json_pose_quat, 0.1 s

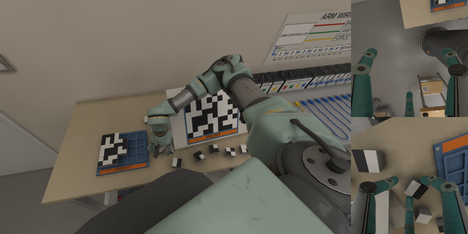R 406 -159 34, 0 0 -100, 94 35 0, 54, tips 0 -35 146, 31 18 146, -30 18 146. L 354 384 407, 0 0 -100, 0 -100 0, 142, tips 0 82 147, 71 -41 147, -71 -41 147. Base. Head -31 50. Camera 92 -39 670, 55 -33 -77, -52 -86 0
{"right": {"position": [0.406, -0.159, 0.034], "rotation": [0.001, 0.571, 0.821, 0.000], "gripper": 0.054, "thumb": [0.000, -0.035, 0.146], "index": [0.031, 0.018, 0.146], "middle": [-0.030, 0.018, 0.146]}, "left": {"position": [0.354, 0.384, 0.407], "rotation": [0.001, 1.000, 0.000, -0.001], "gripper": 0.142, "thumb": [0.000, 0.082, 0.147], "index": [0.071, -0.041, 0.147], "middle": [-0.071, -0.041, 0.147]}, "base": [0.000, 0.000, 0.000], "head": [-0.542, 0.874]}

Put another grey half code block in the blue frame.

{"right": {"position": [0.407, -0.158, 0.033], "rotation": [0.002, 0.571, 0.821, 0.000], "gripper": 0.048, "thumb": [0.000, -0.032, 0.146], "index": [0.027, 0.016, 0.146], "middle": [-0.027, 0.016, 0.146]}}
